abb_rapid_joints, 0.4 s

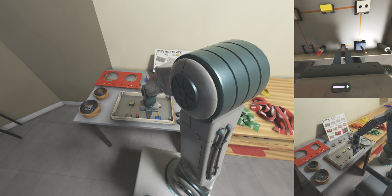R joints -58 13 -25 130 9 39 23, 351 212 66, -1 1 -100, 8 -100 -1, 11. Torso joints 424. Base. Camera 1 163 633, 65 11 -75, 17 -99 0
MoveAbsJ [-58.3,12.5,-24.7,129.9,9.0,39.1,22.6], vmax, fine, tool0;
g_MoveTo 11.1;
Set_torso [424.1];
Set_base [0.0,0.0,0.0];

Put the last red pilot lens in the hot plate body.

MoveAbsJ [-57.4,14.3,-24.0,130.7,10.6,36.8,21.2], vmax, fine, tool0;
g_MoveTo 26.1;
